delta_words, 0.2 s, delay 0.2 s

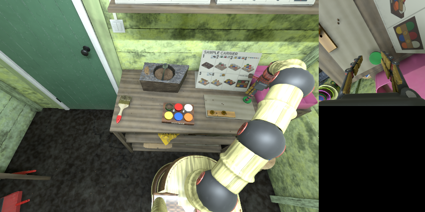R 659 841 574, -2 100 0, 53 1 85, 64. Base. Head 2 60. Camera 1719, 0 87 50, 100 0 0

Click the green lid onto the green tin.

R right 26 down 3 away 5 tipright 1 B500500500
